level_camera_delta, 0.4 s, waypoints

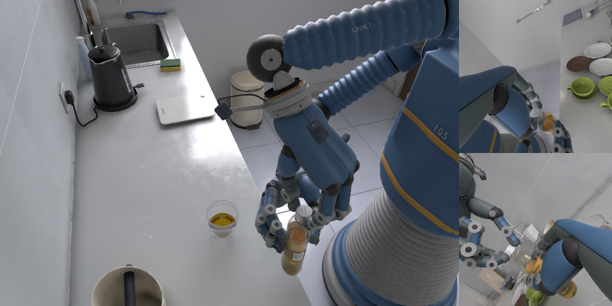R 149 675 448, 2 3 -100, -100 -6 -3, 43, tips 27 40 197, 36 109 199, 7 108 199, -22 107 193. L 152 579 443, -1 100 0, -72 0 69, 20, tips 26 -50 197, 41 -97 199, 11 -95 199, -19 -69 90. Camera 1702, 0 69 73, 100 0 0

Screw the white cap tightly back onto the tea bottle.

R499499501500500499485t504546485i500474492m500486496r500496499 L498505503500500499485t505459484i496523491m498518491r500500500
